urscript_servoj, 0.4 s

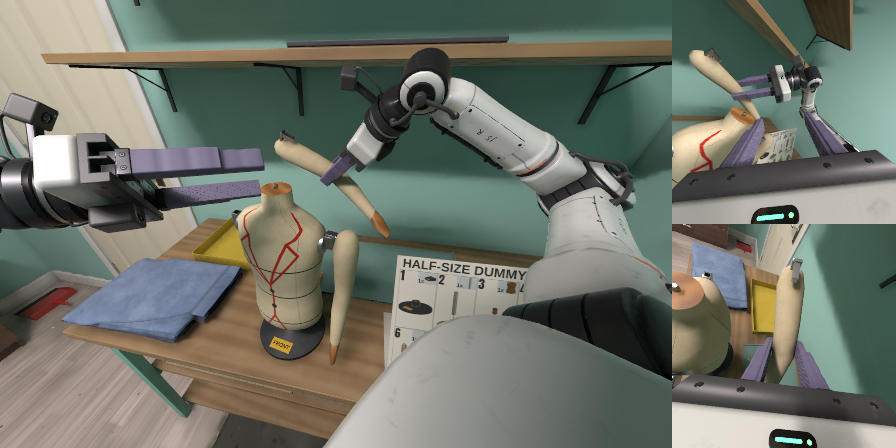R joints 125 90 -92 122 -100 81 8, 475 -420 412, 73 -6 -68, 27 -90 36, 41. L joints 109 14 -104 78 19 50 -49, 406 -196 484, -37 -93 -7, -68 22 70, 75. Torso joints 385. Base. Head -47 33. Camera 131 -65 594, 57 -61 -55, -73 -68 0
servoj([2.1876, 1.5641, -1.5984, 2.1373, -1.7447, 1.4083, 0.1357]) # right
rq_move(173) # right
servoj([1.8952, 0.2410, -1.8161, 1.3646, 0.3271, 0.8800, -0.8548]) # left
rq_move(105) # left
set_torso([0.385])
set_base([0.000, 0.000, 0.0000])
set_head([-0.8192, 0.5808])

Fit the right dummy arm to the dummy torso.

servoj([2.4031, 1.4342, -1.5559, 2.1998, -1.6489, 1.6002, 0.4674]) # right
rq_move(193) # right
servoj([1.8327, 0.0457, -1.7655, 1.0848, 0.4755, 0.8465, -0.7538]) # left
set_base([0.000, 0.000, -0.0001])
